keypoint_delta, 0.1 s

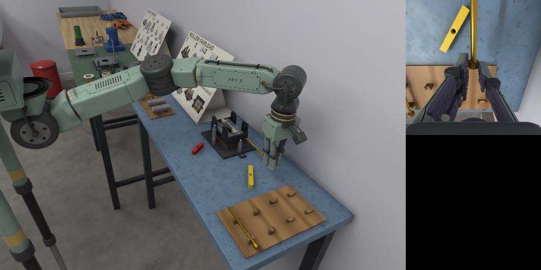R 220 510 627, 1 100 1, 90 -1 45, 14. Base. Camera 603, 2 56 83, 100 -3 0

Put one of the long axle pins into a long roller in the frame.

R505519538504500506490500499 B500500500
